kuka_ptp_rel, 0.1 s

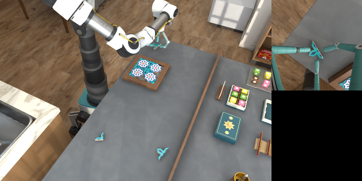R joints 48 -2 -72 79 -135 97 -24, 390 191 -2, 0 0 -100, 8 -100 0, 46, tips 0 -29 167, 26 15 168, -25 15 168. Torso joints 479. Base. Camera 598 -956 967, -18 60 -78, 96 29 0

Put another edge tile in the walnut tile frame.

PTP_REL {A1 -0.19, A2 -0.05, A3 -0.08, A4 -0.31, A5 -0.15, A6 -0.33, A7 0.11}
GRIP(36.0)
SET_index({index_x -0.9, index_y -0.2, index_z 0.4})
